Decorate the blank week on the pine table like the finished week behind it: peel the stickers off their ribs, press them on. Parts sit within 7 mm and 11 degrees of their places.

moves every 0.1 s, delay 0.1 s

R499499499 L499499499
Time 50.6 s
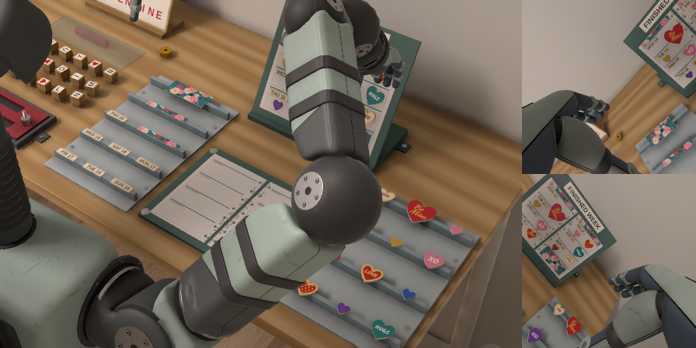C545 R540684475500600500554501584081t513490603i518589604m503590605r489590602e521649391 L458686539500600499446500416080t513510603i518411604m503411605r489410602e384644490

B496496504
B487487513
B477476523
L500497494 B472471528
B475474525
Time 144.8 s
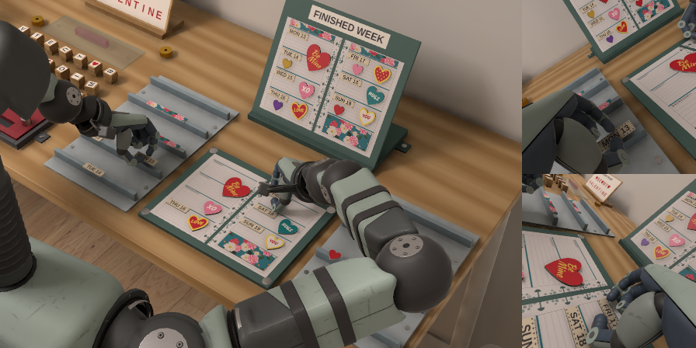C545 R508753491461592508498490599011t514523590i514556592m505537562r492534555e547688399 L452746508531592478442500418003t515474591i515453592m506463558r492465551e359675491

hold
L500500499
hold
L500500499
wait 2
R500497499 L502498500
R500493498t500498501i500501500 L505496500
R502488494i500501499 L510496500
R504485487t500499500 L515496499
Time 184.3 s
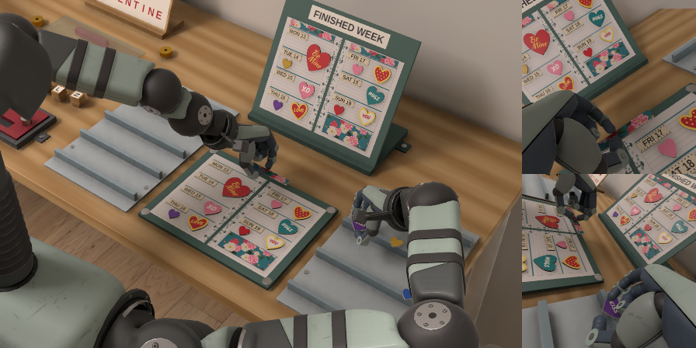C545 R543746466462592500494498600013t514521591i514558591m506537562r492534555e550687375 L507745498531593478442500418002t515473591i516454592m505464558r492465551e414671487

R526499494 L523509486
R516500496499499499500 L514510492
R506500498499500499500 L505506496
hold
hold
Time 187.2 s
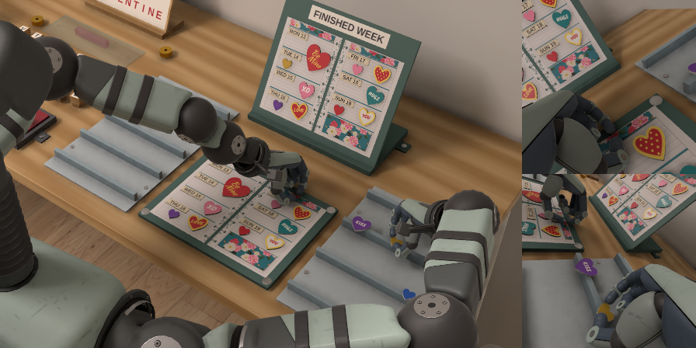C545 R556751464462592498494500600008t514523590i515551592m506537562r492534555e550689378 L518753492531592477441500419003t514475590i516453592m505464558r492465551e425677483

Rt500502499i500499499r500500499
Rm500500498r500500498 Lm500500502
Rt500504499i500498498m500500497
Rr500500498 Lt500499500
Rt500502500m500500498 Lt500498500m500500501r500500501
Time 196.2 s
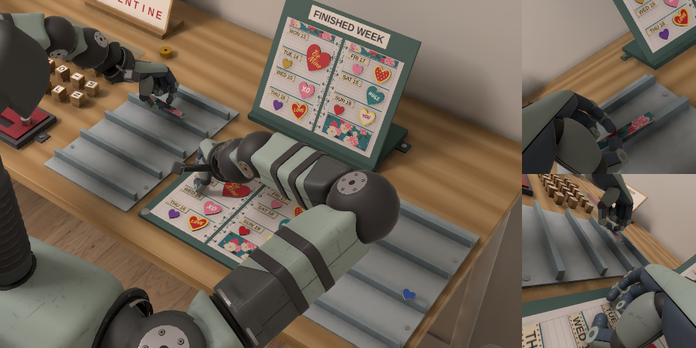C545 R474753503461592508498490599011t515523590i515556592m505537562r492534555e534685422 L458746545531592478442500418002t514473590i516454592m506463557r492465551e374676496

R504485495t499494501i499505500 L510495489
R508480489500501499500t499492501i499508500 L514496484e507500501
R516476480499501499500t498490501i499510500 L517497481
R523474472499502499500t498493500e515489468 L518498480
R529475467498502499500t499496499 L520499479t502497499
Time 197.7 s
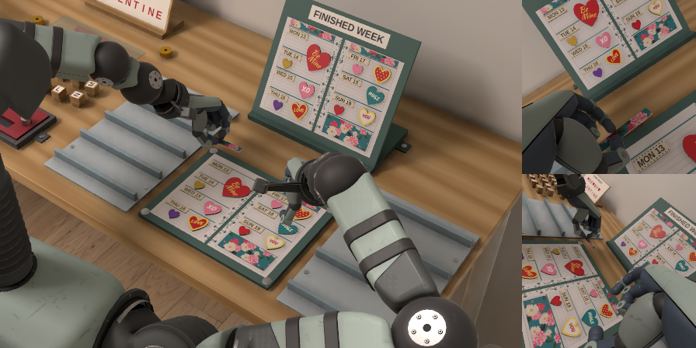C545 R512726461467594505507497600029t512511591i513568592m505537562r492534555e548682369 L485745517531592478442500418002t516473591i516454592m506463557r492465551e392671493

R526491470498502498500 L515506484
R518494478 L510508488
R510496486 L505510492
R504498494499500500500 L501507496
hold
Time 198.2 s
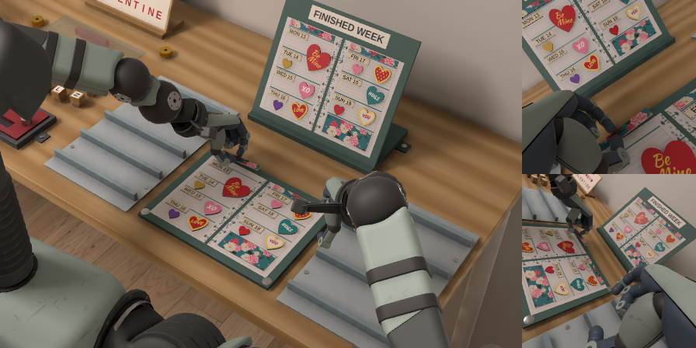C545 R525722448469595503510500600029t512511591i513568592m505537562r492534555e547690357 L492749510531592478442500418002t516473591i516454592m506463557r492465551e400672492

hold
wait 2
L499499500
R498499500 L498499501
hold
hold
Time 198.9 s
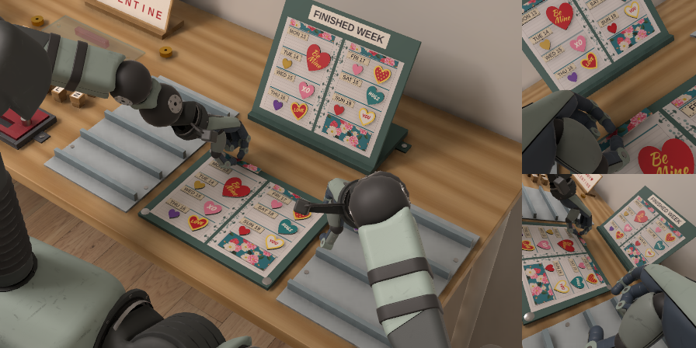C545 R525722447468595503510500600029t512511591i513568592m505537562r492534555e547689357 L492749510531592478442500418002t516473591i516454592m506463557r492465551e400672493

hold
L499504500500501500500
L499508500500502500500
L499508500500503500500
L499505500
L499503500
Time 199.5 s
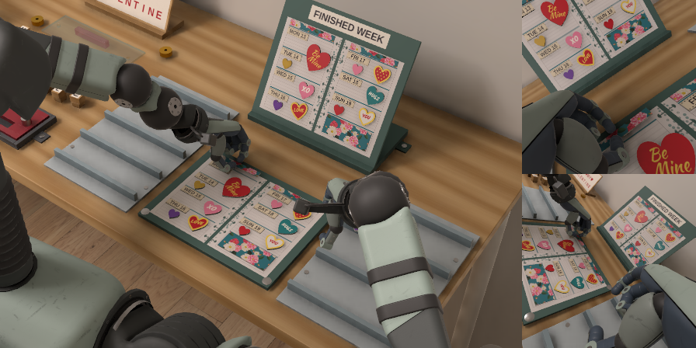C545 R525722448468595503510500600029t512511591i513568592m505537562r492534555e547689357 L492752510530592477440500420002t516473591i516454592m506463557r492465551e400674493

Lt500498499i500502499
L499500499t500499500i500501500
Lt500501500i500499500
hold
Lt500502500i500498500
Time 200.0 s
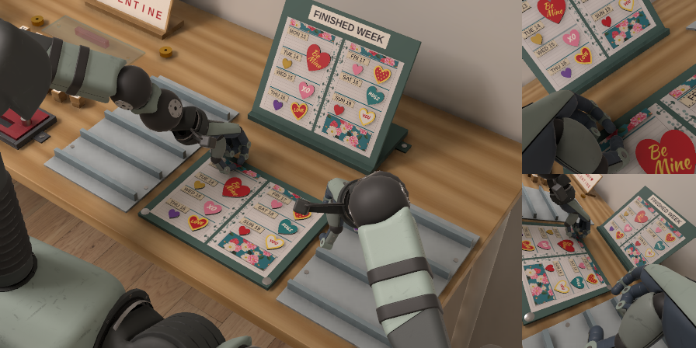C545 R525722448468595503510500600029t512511591i513568592m505537562r492534555e547689357 L492753510530592477440500420002t516473591i516454592m506463557r492465551e400675493

Lt499503500i499494500m500500502r500500502
Lt499501500i499495500m500500503r500501503
Lt499499500m500500504r500501503
Lt500498500
Lr500500501
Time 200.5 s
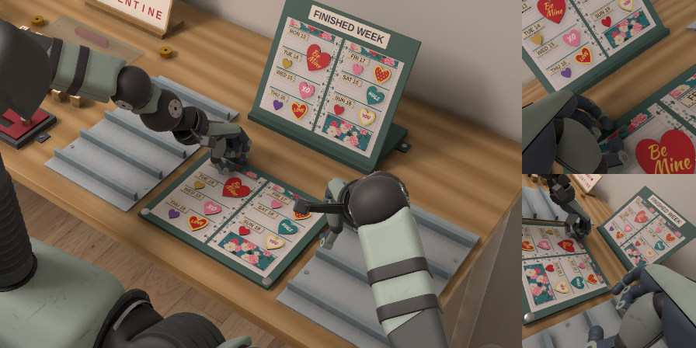C545 R525722448468595503510500600029t512511591i513568592m505537562r492534555e547689357 L492753510530592477440500420007t515475591i515448592m506463560r492466554e400675493

Lm500500501r500500501
L499498500
L500497500501500499500
L504496503505498496500
L507497506508496494500e503506502
L505500504506497495500
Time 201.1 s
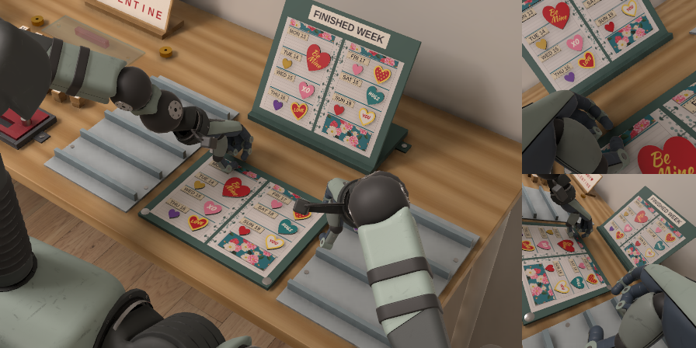C545 R525722448468595503510500600029t512511591i513568592m505537562r492534555e547689357 L493752511534592482441506419005t515474591i515448592m506463562r492466555e401674493

L501502501
L499502499
L498501499
hold
L498501500
hold
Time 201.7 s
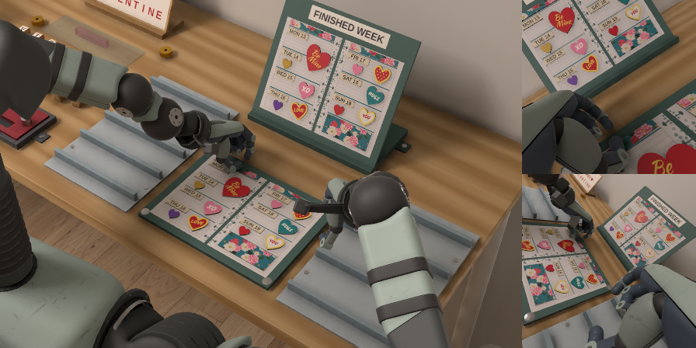C545 R525722447468595503510500600029t512511591i513568592m505537562r492534555e547689357 L495753512537592486443510418005t515473590i515448592m506463562r492466555e401676494

Lt499500500
L499501499
hold
Lt499501501
Lt499501501
L499500500
L499497500
L498493500t498503501i499498499
L494484498500501500500t499507501i499495500
L487476497500503501500t500509500i499492500
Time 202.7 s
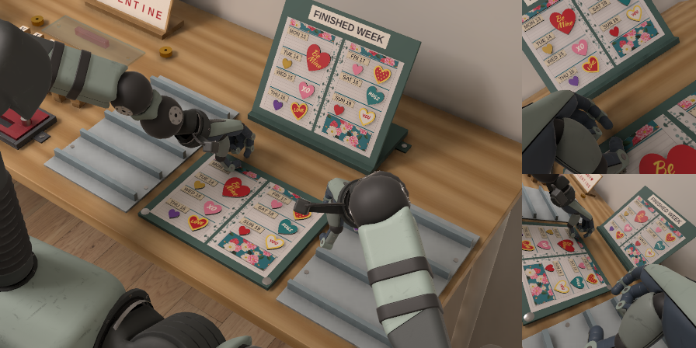C545 R525722448468595503510500600029t512511591i513568592m505537562r492534555e547689357 L494751512537592486443510418007t514474591i515447592m506463562r492466555e401676494

L478471496500507501500t500510500i499490500
L469469494500510502500t499511501i499489500
L462470493500512503500t498508500
L459471492499513503500
L458474492499514503500t500501499
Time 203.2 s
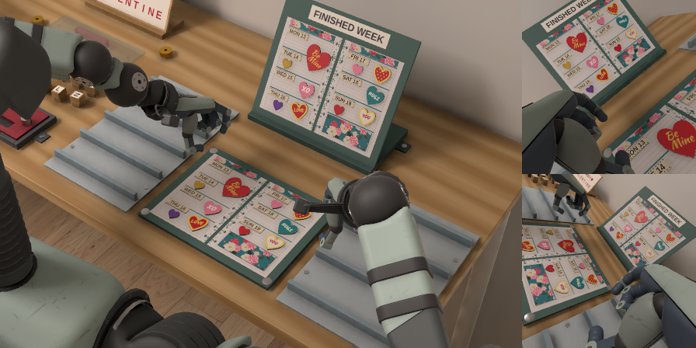C545 R525722448468595503510500600029t512511591i513568592m505537562r492534555e547689357 L480736509531593481430508429028t512489591i513433592m506463562r492466555e385667491

L458477492500514504500
L458479492500514504500
L459480492499514504500e463501490
L462483492499513503500
R499499500 L466487493499512503500
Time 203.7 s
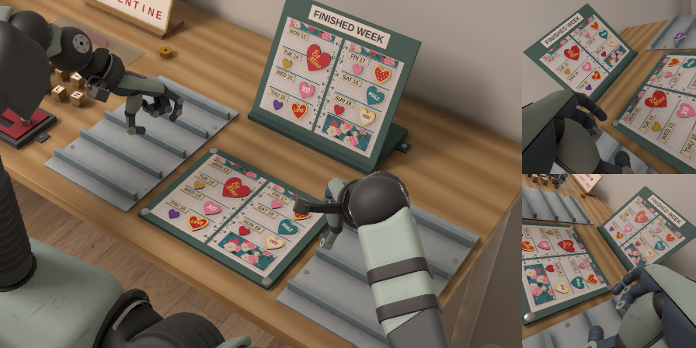C545 R525722447468595503510500600029t512511591i513568592m505537562r492534555e547689357 L458724504519594474414503449029t513489591i513432592m506463562r492466555e362664486

L474492495500508503500
L484495496500505502500
L492498498
hold
hold
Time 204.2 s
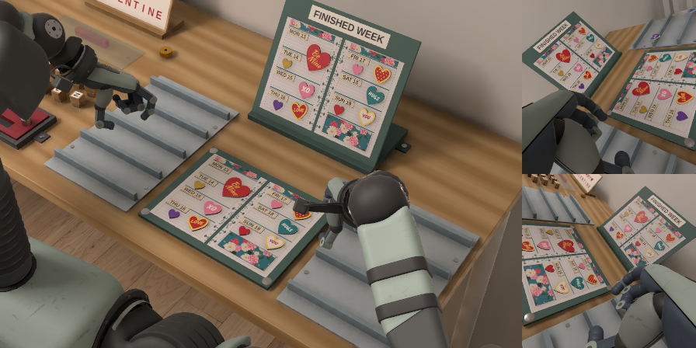C545 R525722448468595503510500600029t512511591i513568592m505537562r492534555e547689357 L448722502513595471409500458029t513489591i513432592m506463562r492466555e353664482

hold
hold
hold
hold
hold
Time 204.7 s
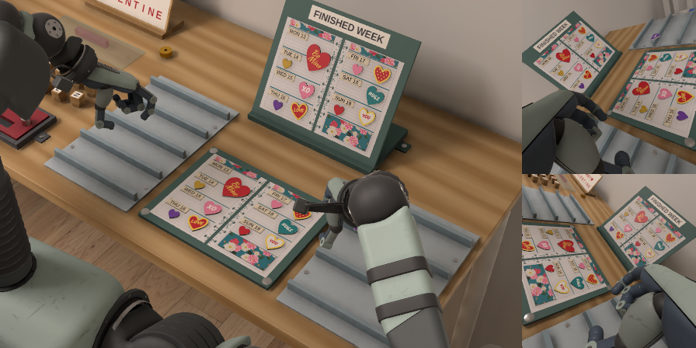C545 R525722448469595503510500600029t512511591i513568592m505537562r492534555e547689357 L448722502513595471409500458029t513489591i513432592m506463562r492466555e353664482

hold
hold
hold
hold
hold
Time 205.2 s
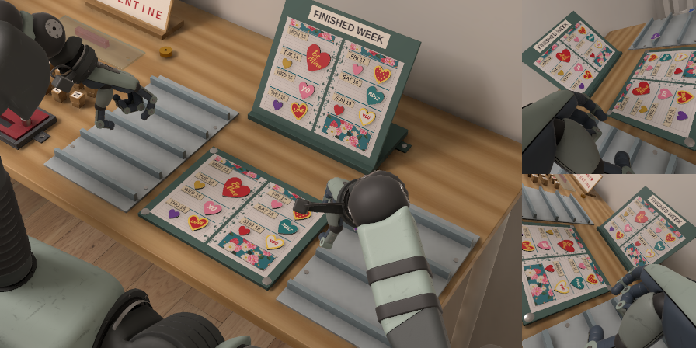C545 R525722448469595503510500600029t512511591i513568592m505537562r492534555e547689357 L448722503513595471409500458029t513489591i513432592m506463562r492466555e353664482

done
